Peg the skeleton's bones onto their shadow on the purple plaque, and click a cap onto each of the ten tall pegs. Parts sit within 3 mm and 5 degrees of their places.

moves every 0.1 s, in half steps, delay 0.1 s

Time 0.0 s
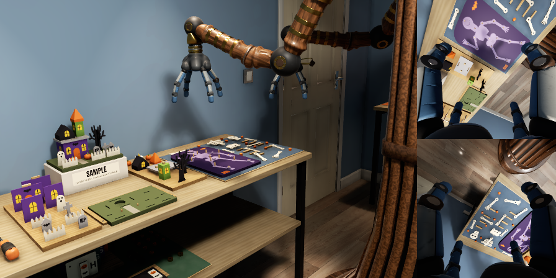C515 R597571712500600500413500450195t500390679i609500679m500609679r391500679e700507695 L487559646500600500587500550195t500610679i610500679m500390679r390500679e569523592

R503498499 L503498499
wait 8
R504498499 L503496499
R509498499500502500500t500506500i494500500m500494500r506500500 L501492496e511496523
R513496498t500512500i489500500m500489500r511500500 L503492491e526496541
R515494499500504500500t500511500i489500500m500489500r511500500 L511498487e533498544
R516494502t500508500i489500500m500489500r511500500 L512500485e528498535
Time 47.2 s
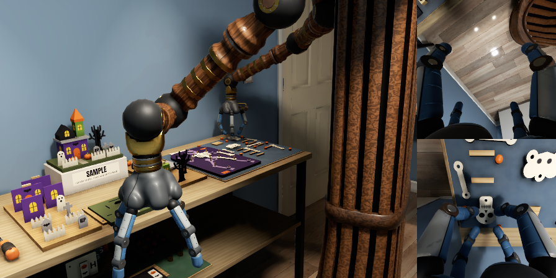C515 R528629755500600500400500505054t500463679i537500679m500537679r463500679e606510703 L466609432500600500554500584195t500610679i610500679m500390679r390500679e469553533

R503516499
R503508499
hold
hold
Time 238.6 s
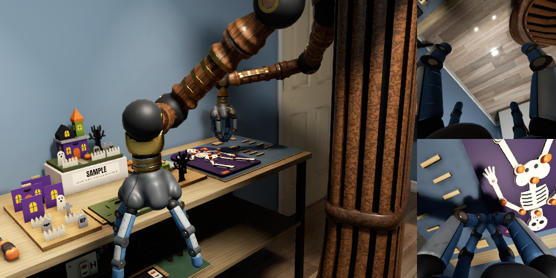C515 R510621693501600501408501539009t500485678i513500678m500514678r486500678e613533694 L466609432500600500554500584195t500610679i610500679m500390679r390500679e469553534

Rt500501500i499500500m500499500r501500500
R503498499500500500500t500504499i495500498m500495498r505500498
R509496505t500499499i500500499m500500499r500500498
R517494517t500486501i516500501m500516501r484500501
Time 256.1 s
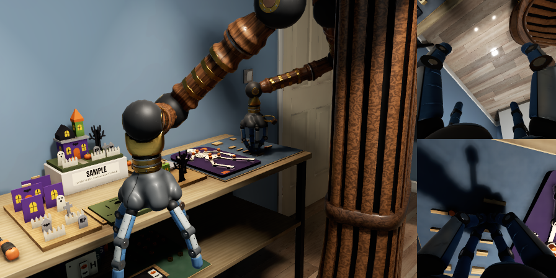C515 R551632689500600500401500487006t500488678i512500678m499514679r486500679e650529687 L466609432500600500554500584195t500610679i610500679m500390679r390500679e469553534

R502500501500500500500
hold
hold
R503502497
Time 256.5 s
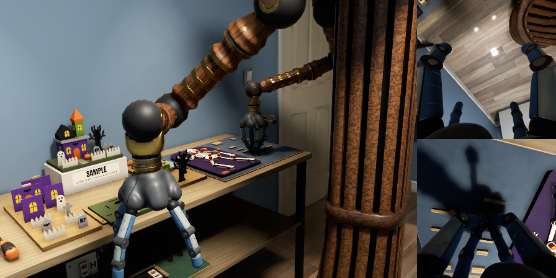C515 R551632689500600500401500487006t500488678i512501678m499513679r486500679e650529688 L466609432500600500554500584195t500610679i610500679m500390679r390500679e469553534

hold
R501498498
hold
hold
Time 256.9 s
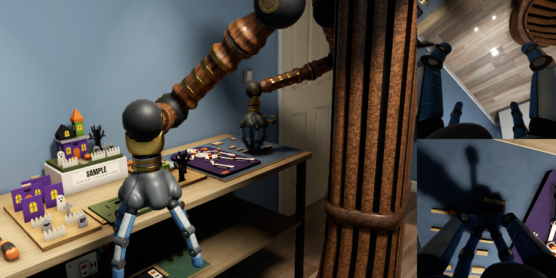C515 R551632689500600500401500487005t500488678i512501678m499513679r487500679e650529688 L466609432500600500554500584195t500610679i610500679m500390679r390500679e469553534

hold
hold
Rt500504498i493499496m501493496r507500496
Rt500501499i499500499m500499499r501500499
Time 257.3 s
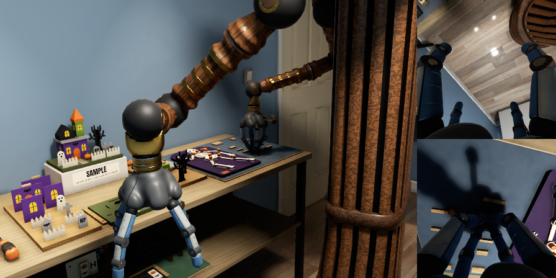C515 R551632689500600500401500487006t500488678i512501678m499513679r486500679e650529688 L466609432500600500554500584195t500610679i610500679m500390679r390500679e469553534

Rt500499500i501500500m500501500r499500500
Rt500499500i501500500m500501500r499500500
Rt500498500i502500500m500502500r498500500
Rt500497500i503500500m500502500r498500500
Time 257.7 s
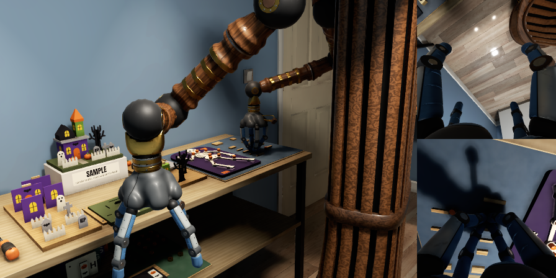C515 R551632689500600500401500487010t500486678i514501679m499515679r484500679e650529688 L466609432500600500554500584195t500610679i610500679m500390679r390500679e469553534

Rt500492500i509500500m500508500r492500500
Rt500492500i510499500m501508499r492500500
Ri507499500r494500500
hold
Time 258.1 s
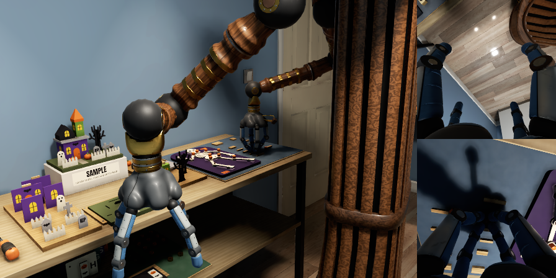C515 R551632689500600500401500487024t500478678i522500678m499521679r478500679e650529688 L466609432500600500554500584195t500610679i610500679m500390679r390500679e469553534

R503496497
R505490498
R506478496t500495500i505500500m500505500r495500500
R503460497t500489500i511500500m500511500r490500500
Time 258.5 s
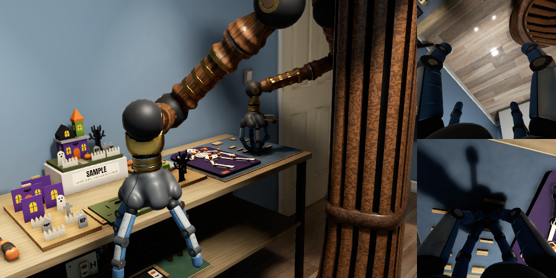C515 R551631689500600500401500487027t500477678i523500678m500524678r476500679e651528688 L466609432500600500554500584195t500610679i610500679m500390679r390500679e469553534

R501452498r490500500
R501464498t500493501i507500501
R501480496
R501496498
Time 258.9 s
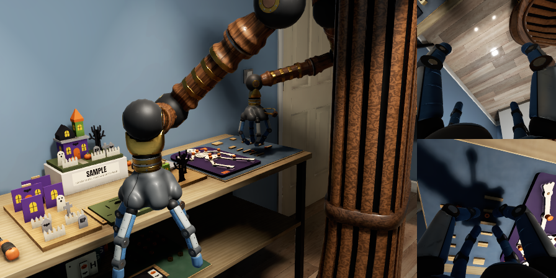C515 R552623689500600500401500487049t500466679i534500679m500534678r466500679e653525689 L466609432500600500554500584195t500610679i610500679m500390679r390500679e469553534

R501504498i501500500
hold
hold
hold
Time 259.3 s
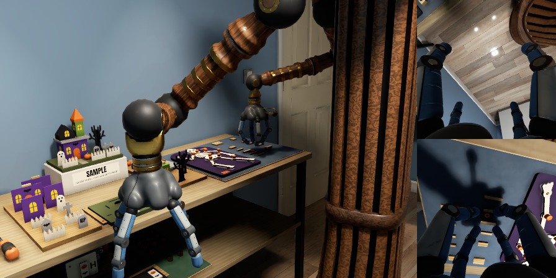C515 R552623689500600500401500487050t500465679i535500679m500534678r466500679e653525689 L466609432500600500554500584195t500610679i610500679m500390679r390500679e469553534

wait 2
R502500501500490500500t500496500i504500500m500505500r495500500
R502502505500478500500t500490500i510500500m500510500r490500500
R503506510500464500500
R504508512500452500500
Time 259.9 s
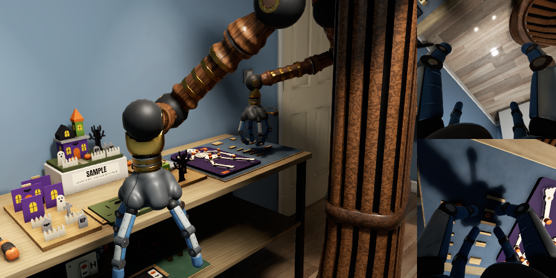C515 R552624691500600500406500467068t500456679i543500679m500543678r457500679e652522690 L466609432500600500554500584195t500610679i610500679m500390679r390500679e469553534

R504510512500446500500
R504508512500448500500
R503506510500456500500e483472517
R504504508502464501500
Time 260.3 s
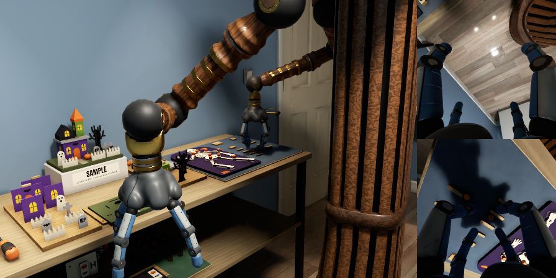C515 R553626693500600499422500438070t500455679i545500679m500544678r456500679e649516694 L466609432500600500554500584195t500610679i610500679m500390679r390500679e469553534

R502504505502474501500
R503502503500484500500
R502500501500490500500
R500500500500494500500
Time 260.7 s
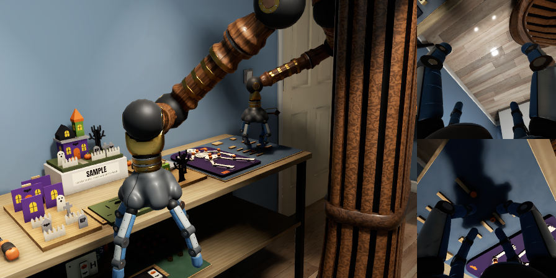C515 R553627695500600500432500427070t500455679i545500679m500544678r456500679e648514695 L466609432500600500554500584195t500610679i610500679m500390679r390500679e469553534

R501510498
R501518498
R501522498
R501520498
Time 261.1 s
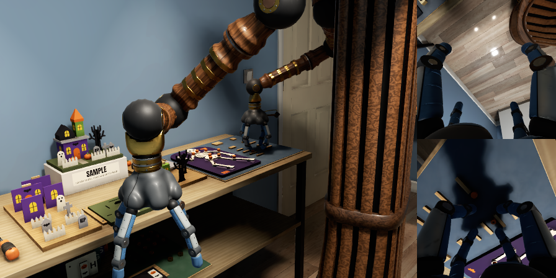C515 R553631695500600500433500426070t500455679i545500679m500544678r456500679e647516695 L466609432500600500554500584195t500610679i610500679m500390679r390500679e469553534

R501516498
R501508498
R506502502
R509496505
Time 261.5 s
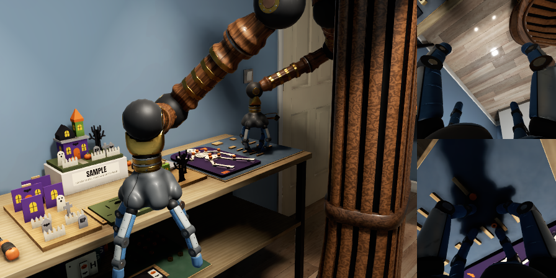C515 R553633695500600500433500426070t500455679i545500679m500544678r456500679e647517694 L466609432500600500554500584195t500610679i610500679m500390679r390500679e469553534

R512494508
R512492508
R512492508
R510492508
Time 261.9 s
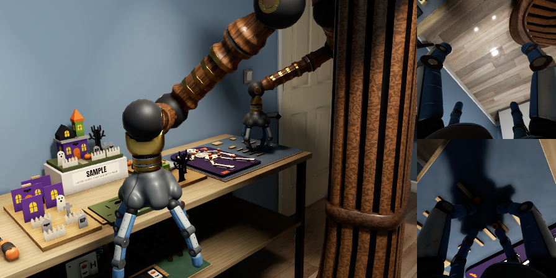C515 R556632697500600500433500426070t500455679i545500679m500544678r456500679e649516694 L466609432500600500554500584195t500610679i610500679m500390679r390500679e469553534

R512494508
R512496508
R510498508
R507496505m500501501
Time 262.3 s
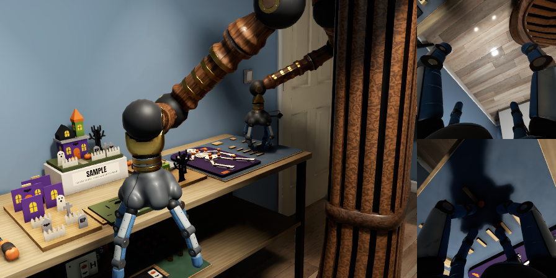C515 R558631699500600500433500426070t500455679i545500679m500545678r456500679e651515694 L466609432500600500554500584195t500610679i610500679m500390679r390500679e469553534

R504482501
R501468498t500504500i497500500m500501500r503500500
R486462485t500506500i495500500r505500500
R475466474t500506500i495500500
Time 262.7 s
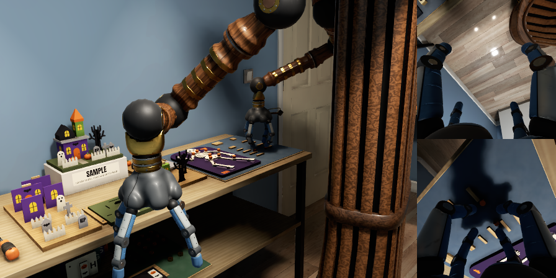C515 R557626699500600500433500426068t500458679i542500679m500546679r458500679e652512694 L466609432500600500554500584195t500610679i610500679m500390679r390500679e469553534

R472480471t500506500i495500500r505500500e474494512
R474492476t500505500i495500500r505500500
R483498481t500501500i499500500m500499500r501500500
R489498488t500504498i494500498m500493498r505500498
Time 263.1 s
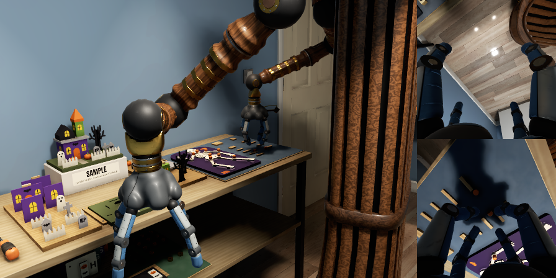C515 R552624694500600500433500426062t500464679i537500679m500546679r463500679e647512696 L466609432500600500554500584195t500610679i610500679m500390679r390500679e469553534

Rt500501500i498500500m500498500r502500500
Rm500494500
Rm500499501r499500501
Rt500503498i495500498m500496498r505500498
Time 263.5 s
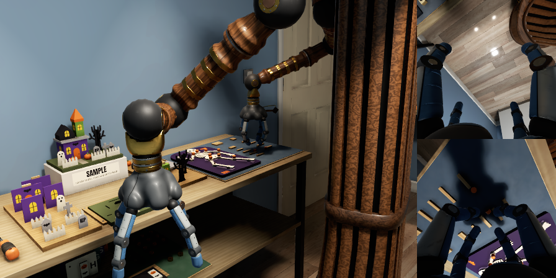C515 R551624694500600500433500426056t500466679i535500679m500541679r465500679e647512696 L466609432500600500554500584195t500610679i610500679m500390679r390500679e469553534

Rt500499500i499500500m500499500r501500500
Rt500499500m500497500
R501498496i502500501m500498501r498500501
Rm500497500
R503500499500498500500t500496500i505500500m500500501r495500500
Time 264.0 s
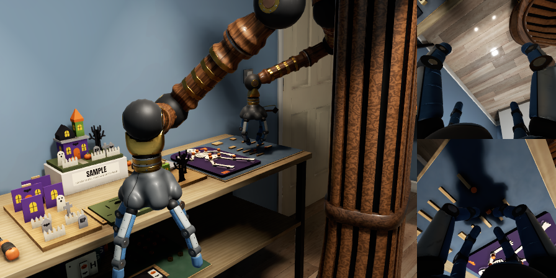C515 R551624694500600500433500426053t500465679i534500679m500538678r466500679e647512696 L466609432500600500554500584195t500610679i610500679m500390679r390500679e469553534

R507504505500496500500t500495500i506500500m500502500r494500500
R512510508500494500500
R516512510500494500500
R514510509502494501500
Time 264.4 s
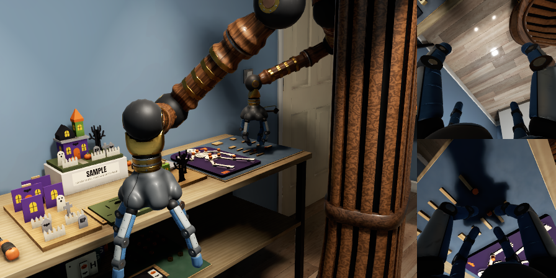C515 R553625695500600500435500424059t500461679i539500679m500539678r460500679e648512696 L466609432500600500554500584195t500610679i610500679m500390679r390500679e469553534

R511506506
R506504502500498500500
R503510499
R501518498
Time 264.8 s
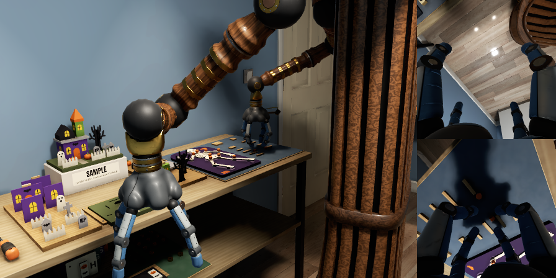C515 R555627697500600500437500422059t500460679i540500679m500540678r460500679e649512695 L466609432500600500554500584195t500610679i610500679m500390679r390500679e469553534

R501522498
R501520498
R501516496
R501510496
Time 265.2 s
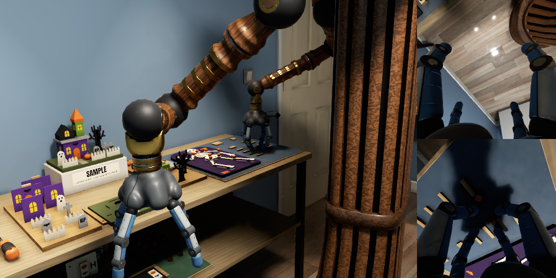C515 R555632697500600500437500422059t500460679i540500679m500540678r460500679e648515695 L466609432500600500554500584195t500610679i610500679m500390679r390500679e469553534

R506502502
R508496507
R512492508
R513490507
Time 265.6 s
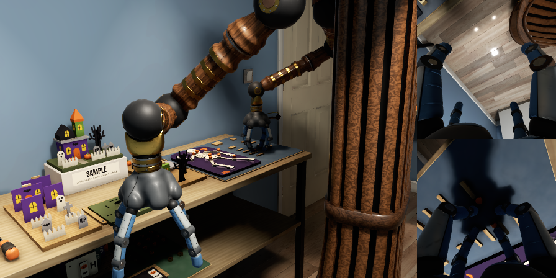C515 R556633698500600500437500422059t500460679i540500679m500540678r460500679e649515694 L466609432500600500554500584195t500610679i610500679m500390679r390500679e469553534

R511490506
R510492508
R512494508
R512496508
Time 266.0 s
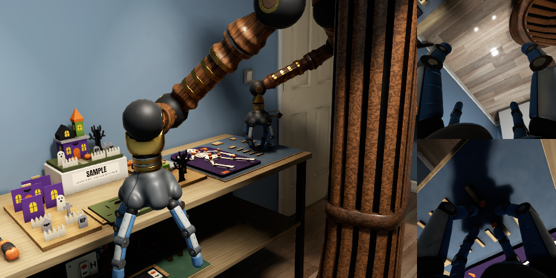C515 R558631700500600500437500422059t500460679i540500679m500540678r460500679e651513694 L466609432500600500554500584195t500610679i610500679m500390679r390500679e469553534

R510496508
R507494505
R504482501
R499470496t500502500i497500500m500498500r502500500
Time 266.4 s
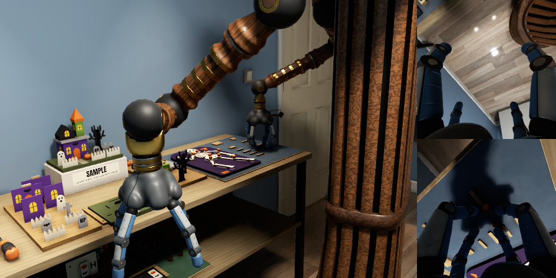C515 R560631702500600500437500422059t500460679i540500679m500540678r460500679e653512694 L466609432500600500554500584195t500610679i610500679m500390679r390500679e469553534

R488464485t500504500i495500500m500496500r504500500
R479468476t500504500r504500500
R477480475t500501500m500499500r502500500
R478494477t500504499i493500498m500494498r507500498e478500509
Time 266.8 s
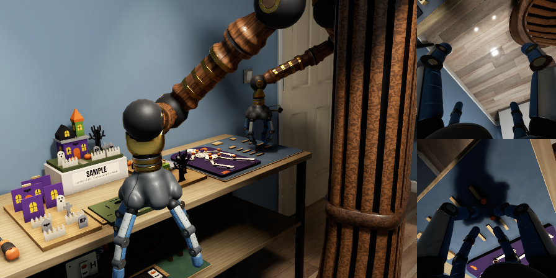C515 R557624699500600500437500422052t500464679i536500679m500536678r463500679e651510695 L466609432500600500554500584195t500610679i610500679m500390679r390500679e469553534

R485498482t500501500i499500500m500499500r501500500
R493498489t500503499i495500498m500496499r504500498
R498498493t500499501i503500501m500501501r499500501
hold
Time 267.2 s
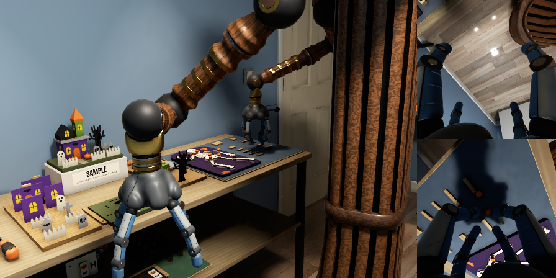C515 R554624696500600500437500422047t500466678i532500678m500533678r467500677e649510696 L466609432500600500554500584195t500610679i610500679m500390679r390500679e469553534

Ri503500501
hold
hold
R501502498500510500500t500506500i495500500m500496500r505500500
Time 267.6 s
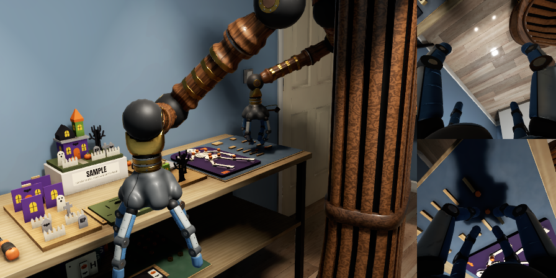C515 R554624696500600500436500423049t500465679i534500679m500534678r466500679e649510696 L466609432500600500554500584195t500610679i610500679m500390679r390500679e469553534

R503504497500522500500t500512500i489500500m500490500r511500500
R504506495500530500500t500512500i488500500m500489500r512500500
R505508493500534500500t500506500i495500500m500490500r505500500
R504514495502534501500t500503500i495500500m500495500r505500500
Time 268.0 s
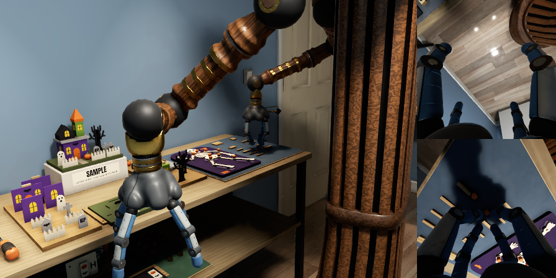C515 R554626695500600499422500437027t500477679i524500679m500524679r476500679e650514694 L466609432500600500554500584195t500610679i610500679m500390679r390500679e469553534

R504518495502532501500t500503499i496500499m500498499r504500499
R503522497500520500500t500506497i492500496m500494496r509500496
R501526498t500501500i499500500m500499500r501500500
R501526498
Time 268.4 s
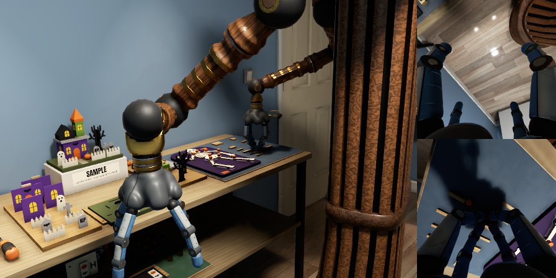C515 R555631695500600500414500450018t500482678i519500677m500519677r482500677e651520692 L466609432500600500554500584195t500610679i610500679m500390679r390500679e469553534

R501522496t500497501
R501516496
R501508498
hold
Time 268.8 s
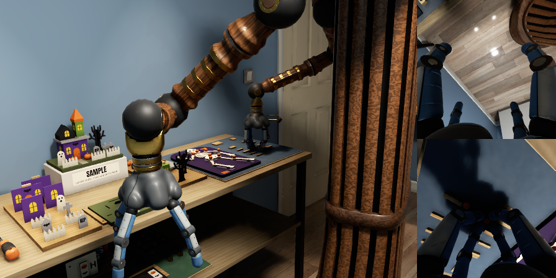C515 R555634695500600500414500450022t500479678i521500679m500521679r480500679e650522691 L466609432500600500554500584195t500610679i610500679m500390679r390500679e469553534

hold
R501504498t500502500i498500500m500498500r502500500
Rt500504500i495500500m500496500r504500500
hold
Rt500504500i494500500m500495500r505500500
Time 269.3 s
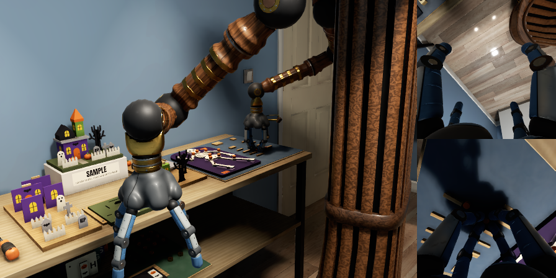C515 R555634694500600499414500450016t500482678i519499679m500518679r482500679e650522691 L466609432500600500554500584195t500610679i610500679m500390679r390500679e469553534

Ri497501499m500498500r502500500
Rt500503499i494501497m500495498r505500498
Rt500505497i489501494m500491495r509500495
Rt500507496i489500494m499488493r511500494
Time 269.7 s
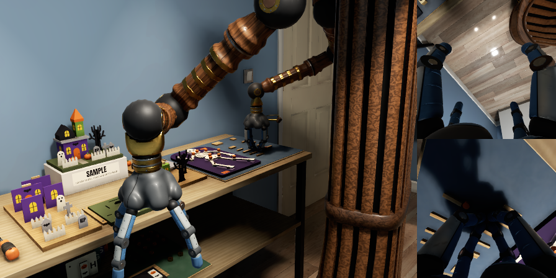C515 R555634695500600499414500450011t500485678i516500678m500515678r485500678e650522691 L466609432500600500554500584195t500610679i610500679m500390679r390500679e469553534

Rm499489494
hold
Rm499490495r509500495
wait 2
R503488499
R501472496
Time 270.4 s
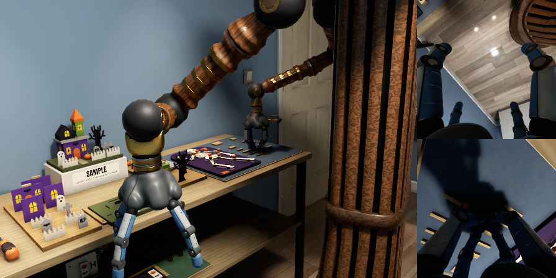C515 R555634695500600500414500450010t500485678i515500678m500515678r486500678e651522691 L466609432500600500554500584195t500610679i610500679m500390679r390500679e469553534

R493456489i491499496
R481450476e486478514
R458452451e462490518
R435460426e440508519
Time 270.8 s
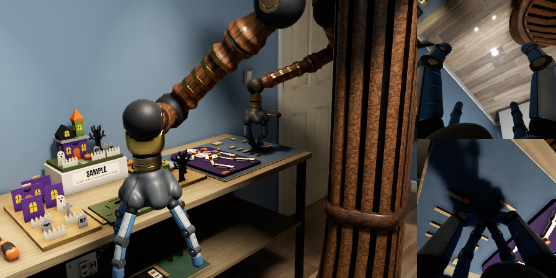C515 R552625692500600500414500450010t500485678i515499678m500514678r486500678e648518694 L466609432500600500554500584195t500610679i610500679m500390679r390500679e469553534

R421478411e420526516
R417490405e407536512
R416498402e401542505
R415500404e396542499
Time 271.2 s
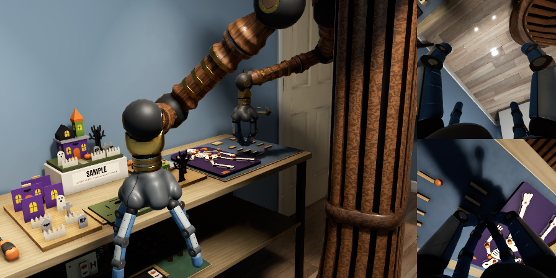C515 R534621672500600500414500449010t500485678i515499678m500514678r486500678e629525696 L466609432500600500554500584195t500610679i610500679m500390679r390500679e469553534

R415500404e392542494
R417502405e391540489
R425504412e398536483
R434506424e410532479
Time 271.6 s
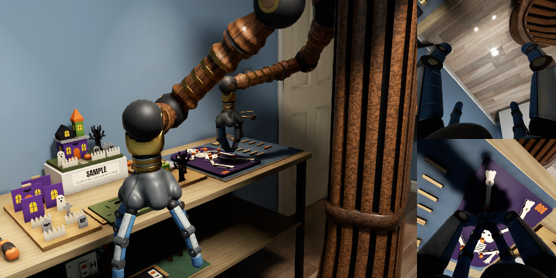C515 R516622652501600500414500450010t500485678i515499678m500514678r486500678e606533694 L466609432500600500554500584195t500610679i610500679m500390679r390500679e469553534

R446506436e427526478
R460506452e443520482
R472506465e460514486
R480506478
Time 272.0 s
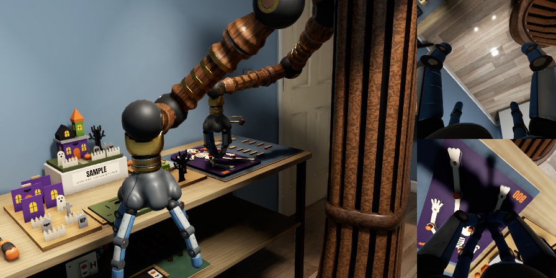C515 R504623639501600500414501449010t500485678i515499678m500514678r486500678e593538690 L466609432500600500554500584195t500610679i610500679m500390679r390500679e469553534

R490506486t500507496i492499495m498490494
R496506492
hold
hold
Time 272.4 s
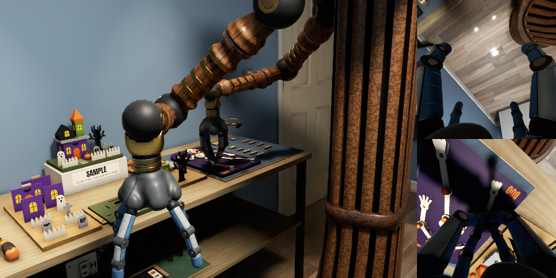C515 R502625637500600500414500449009t500485678i515499678m500514678r486500678e591539689 L466609432500600500554500584195t500610679i610500679m500390679r390500679e469553534

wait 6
R502500501
hold
hold
hold
Ri493499496m498491495
hold
hold
R502508501
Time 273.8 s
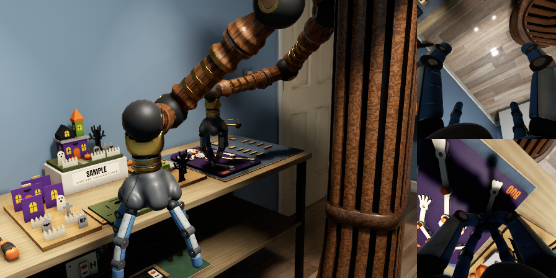C515 R502625637500600500414500449009t500485678i515499678m499514678r486500678e591539689 L466609432500600500554500584195t500610679i610500679m500390679r390500679e469553534

R502516501t500506497i495499498m499493497r507500497
R502516501t500502499i498500499m500498499r502500499
R500510500t500499500i501500500m500501500r499500500
Rt500499500
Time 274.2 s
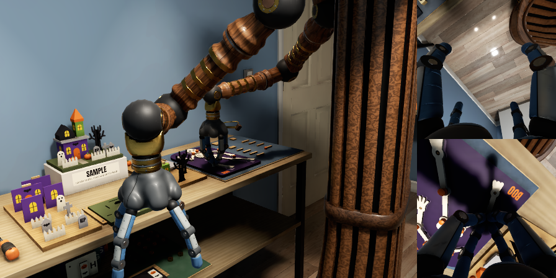C515 R502628637500600500414500449011t500485678i516499678m500515678r485500678e591540688 L466609432500600500554500584195t500610679i610500679m500390679r390500679e469553534

R503500499t500498499i502500499m500501499r498500499
Rt500498500i502500500m500502500r498500500
Rt500497500i503500500m500503500r497500500
Rt500498500i502500500r498500500
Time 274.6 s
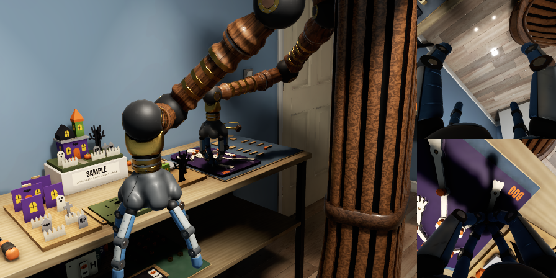C515 R502629637500600500414500449015t500482678i518499678m500517678r483500678e591540688 L466609432500600500554500584195t500610679i610500679m500390679r390500679e469553534

Rt500501501i499501501m500499501r501500501
R503492499t500503501i497501501m500497501r503500501
R503488499t500503501m500496501
R503490499t500505500i495500500m500495500r505500500
